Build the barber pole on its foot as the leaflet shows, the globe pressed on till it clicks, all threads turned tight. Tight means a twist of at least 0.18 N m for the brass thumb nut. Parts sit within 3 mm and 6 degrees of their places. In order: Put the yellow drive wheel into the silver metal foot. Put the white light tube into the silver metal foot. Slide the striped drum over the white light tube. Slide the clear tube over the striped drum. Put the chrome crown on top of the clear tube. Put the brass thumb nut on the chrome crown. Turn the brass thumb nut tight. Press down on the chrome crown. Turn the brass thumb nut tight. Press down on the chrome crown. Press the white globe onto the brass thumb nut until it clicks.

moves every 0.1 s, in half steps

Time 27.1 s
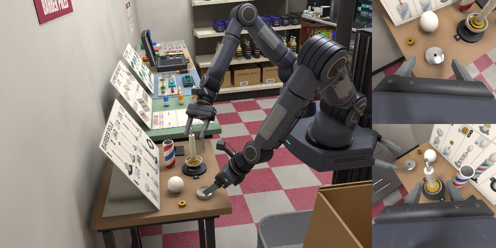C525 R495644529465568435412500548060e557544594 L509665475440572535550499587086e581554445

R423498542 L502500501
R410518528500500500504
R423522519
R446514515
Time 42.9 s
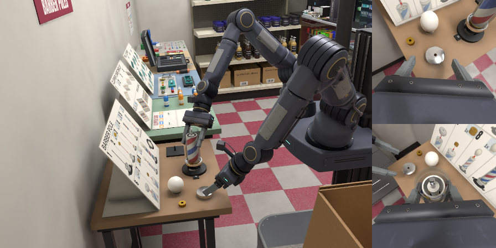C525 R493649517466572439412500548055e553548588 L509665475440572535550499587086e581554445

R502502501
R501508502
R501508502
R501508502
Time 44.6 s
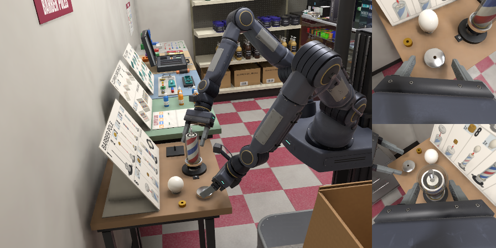C525 R495649520466572439413500548069e553548591 L507669476440572535550499587086e578558445

R522454541 L476532520
R523452545 L481524516
R522452551 L489516511500498500465
R521448561 L494506507
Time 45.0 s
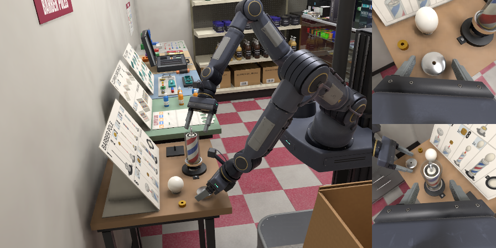C525 R499639529466572439413500548072e563539596 L502674480440572535550499587086e572563446

R519444569500500500497
R516446573 L502498501
R514448572
R512460557
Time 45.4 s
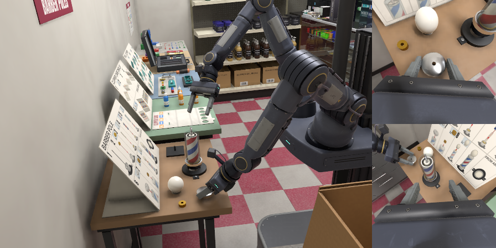C525 R502627545466571439413500549069e575532603 L502675480440572535549499587059e571563446

R508470541
R505484522
hold
hold
hold
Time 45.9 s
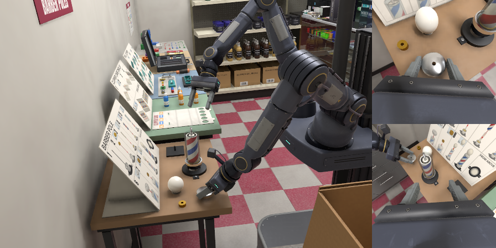C525 R503624549466572439413500548069e579531606 L502675480440572535549499587059e571563446

hold
L501474502
L501446504499502502500
L502418509
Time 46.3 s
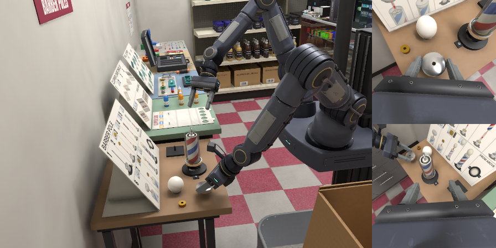C525 R503624549466572439413500548069e579531606 L502670480440572535550500587059e574559446

L501404513500504500500
L499394520500506500500
L498396524500506500500
L494398540500506500500
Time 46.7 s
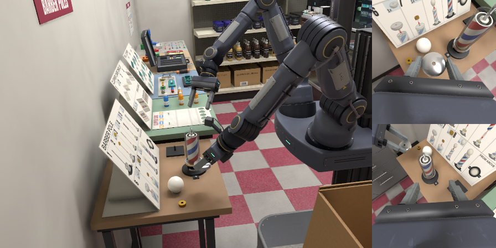C525 R503624549466572439413500548069e579531606 L501646484441572537553500585059e584544456

L491406551
L486418567500504500500
L483430578500506500500
L483440589500506500500
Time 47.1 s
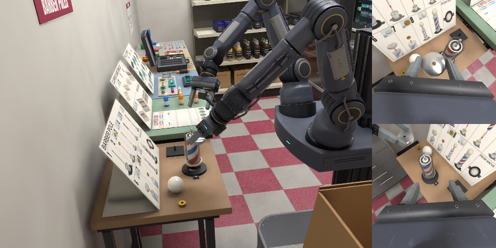C525 R503624549466572439413500548069e579531606 L498629499443572539557500582059e589535470

L482448590502504501500
L483466587502504501500
L485486579500504500500
L487504563
